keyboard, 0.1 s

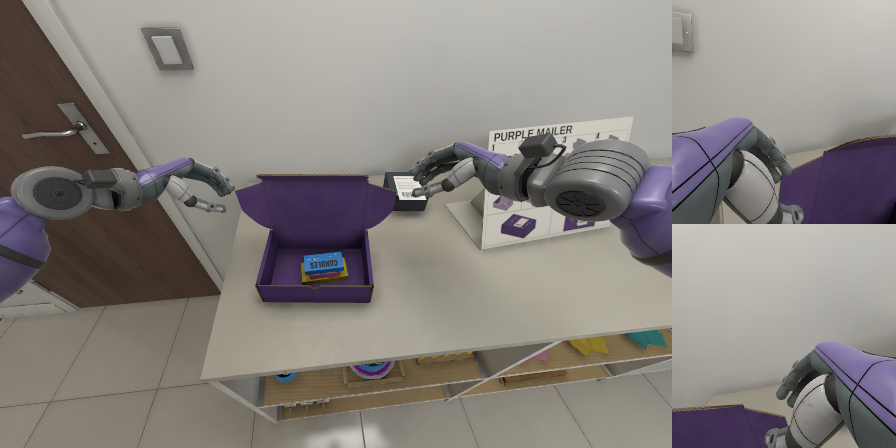R 152 265 366, -74 64 19, 15 -12 98, 34, tips 15 22 125, 21 71 125, 4 71 125, -12 72 122. L -227 312 379, 68 72 13, -4 21 -98, 34, tips 15 -22 124, 21 -71 125, 4 -71 125, -13 -71 122. Base. Head 0 46. Camera 523, 0 72 70, 100 0 0

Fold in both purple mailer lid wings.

R> d2 f5 w5 k2 j2 L> a1 r4 w4 k2 q2 l2 x1
